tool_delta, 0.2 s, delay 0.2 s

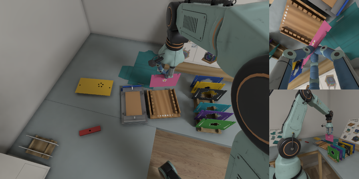R 134 478 399, 1 100 0, -7 0 100, 0, tips 0 -9 147, 6 5 146, -6 4 146. Base. Camera 638, 0 83 56, 100 0 0

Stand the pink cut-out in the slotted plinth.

R504502525499501500499t500509496i493495495m509494495 B500500500
